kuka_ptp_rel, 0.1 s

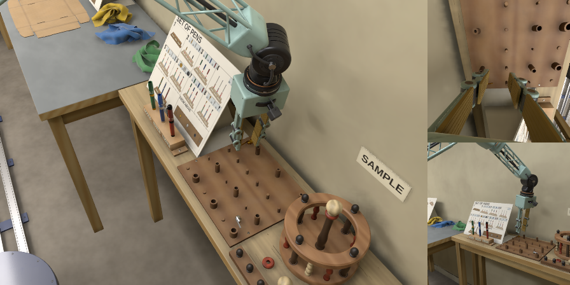R joints 20 54 76 13 54 -108, 921 -259 92, 2 19 -98, -98 18 2, 46. Torso joints 144. Camera 453 -895 869, 35 61 -71, 87 -49 0

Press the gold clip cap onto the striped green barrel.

PTP_REL {A1 -0.55, A2 1.20, A3 -1.55, A4 1.27, A5 0.81, A6 0.11}
